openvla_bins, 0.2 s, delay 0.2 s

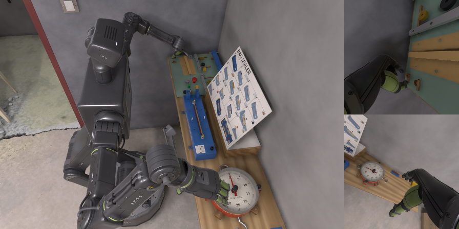R 79 210 685, -3 62 78, 100 -3 5, 96, tips 15 -12 123, 21 106 124, 4 106 125, -13 107 122, -28 104 102. L 21 -402 1672, -43 35 84, -53 65 -54, 14, tips 15 -27 125, 15 -67 125, 7 -43 74, -10 -41 66, -21 -39 59. Base. Camera 1095, 3 -62 -79

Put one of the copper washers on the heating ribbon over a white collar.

128 128 128 128 128 128 255 128 128 128 128 128 128 128 128 128 128 128 128 128 128 128 129 131 131 128 129 127 37 128 128 128 128 128 128 128 128 128 128 128 128 128 128 128 128 128 128
